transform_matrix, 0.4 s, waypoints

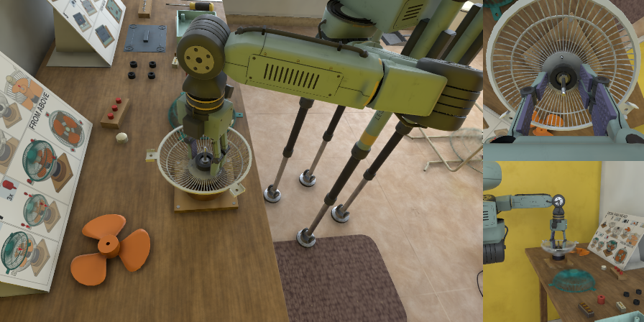R 662 91 105, 0 0 -100, -50 87 0, 50. Base. Camera 844 437 575, -40 -50 -77, -84 53 10
matrix: -0.867 -0.498 -0.001 0.662 -0.498 0.867 0.003 0.091 0.000 0.003 -1.000 0.105; gripper: 0.050
base: 0.000 0.000 0.000

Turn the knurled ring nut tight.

matrix: -0.383 -0.924 -0.001 0.662 -0.924 0.383 0.001 0.090 0.000 0.001 -1.000 0.105; gripper: 0.035
